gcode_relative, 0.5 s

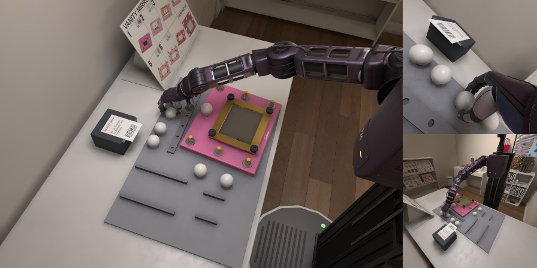R 676 -151 38, 0 0 -100, 100 4 0, 36, tips 12 13 105, 20 62 105, 5 62 106, -8 34 55, -18 33 50. Base. Camera 374 517 943, 15 -55 -82, -95 -32 4

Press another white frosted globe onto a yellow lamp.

G91 G1 X0.0 Y0.0 Z0.0 A0.0 B0.0 C0.0 S17.0
M100 (thumb) 3.1 31.8 -12.0
M100 (index) -2.0 -14.3 -4.6
M100 (middle) -1.0 -14.0 -6.4
M100 (ring) 0.0 0.0 -2.1
M100 (little) -0.2 -0.1 -1.5
